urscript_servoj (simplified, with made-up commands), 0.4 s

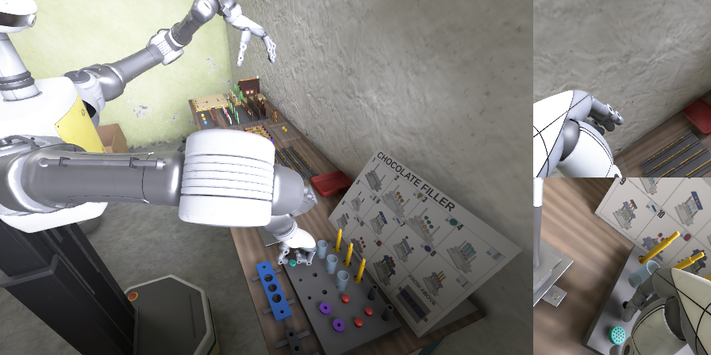R joints 92 59 -122 100 -116 40 -100, 572 -277 39, -24 -4 -97, 97 -8 -24, 18, tips 16 26 123, 18 75 124, 7 47 80, -11 44 71. L joints 80 65 -42 112 73 -97 60, 656 250 472, 0 0 -100, -100 0 0, 104, tips 9 10 133, 25 -112 135, 6 -113 135, -11 -113 131. Torso joints 744. Base. Camera 371 -698 697, 24 76 -60, 94 -33 -4
right: servoj([1.6104, 1.0293, -2.1236, 1.7495, -2.0184, 0.6952, -1.7391])
right: rq_move(210)
right: set_thumb([0.016, 0.026, 0.123])
right: set_index([0.018, 0.075, 0.124])
right: set_middle([0.007, 0.047, 0.080])
right: set_ring([-0.011, 0.044, 0.071])
left: servoj([1.3887, 1.1411, -0.7362, 1.9634, 1.2772, -1.6936, 1.0390])
left: rq_move(0)
left: set_thumb([0.009, 0.010, 0.133])
left: set_index([0.025, -0.112, 0.135])
left: set_middle([0.006, -0.113, 0.135])
left: set_ring([-0.011, -0.113, 0.131])
set_torso([0.744])
set_base([0.000, 0.000, 0.0000])

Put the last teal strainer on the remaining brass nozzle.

right: servoj([1.5925, 1.0175, -2.1203, 1.7353, -2.0330, 0.6900, -1.7282])
right: set_thumb([0.016, 0.027, 0.123])
right: set_index([0.017, 0.075, 0.124])
left: servoj([1.3892, 1.1398, -0.7370, 1.9613, 1.2766, -1.6934, 1.0381])
set_base([0.000, 0.000, 0.0001])
